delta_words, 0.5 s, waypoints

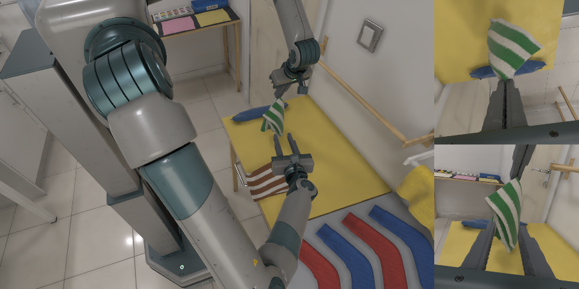R 180 702 590, -3 17 99, 100 -1 3, 40. L 183 624 750, -13 90 42, -96 0 -28, 2. Base. Camera 1641, -7 77 63, 100 9 0

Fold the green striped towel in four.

R right 0 L left 2 up 1 away 5 tipnear 17 tipright 5 open 2 B500500500
